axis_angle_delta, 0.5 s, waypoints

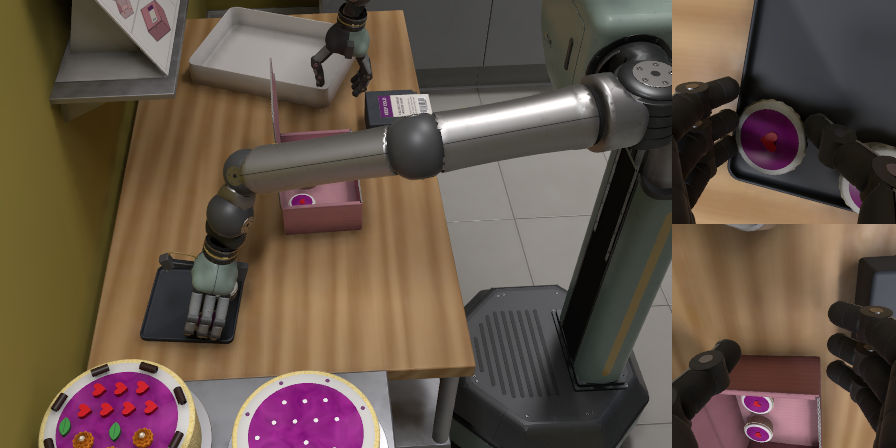R 513 -256 952, 18 0 -98, -98 0 -18, 59, tips 0 -39 145, 23 37 146, 0 37 147, -23 38 146. L 785 285 852, 31 15 -94, 3 -99 -15, 44, tips 0 23 145, 23 -37 147, 0 -39 147, -23 -39 147. Base. Camera 569 1154 1992, -2 -69 -73, -100 5 -2

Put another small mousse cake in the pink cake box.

right position: 0.0 0.0 0.0; gripper: 6.0; thumb: 0.0 0.0 0.0; index: 0.0 0.1 0.0; middle: 0.0 0.1 0.0; ring: 0.0 0.0 0.0
left position: 0.2 -0.3 0.0; rotation: -0.30 -0.83 -0.47 0.1; gripper: 4.0; thumb: 0.0 -0.3 -0.1; index: 0.0 -0.1 0.0; middle: 0.0 0.0 0.0; ring: 0.0 0.5 0.0
base: 0.0 0.0 0.0
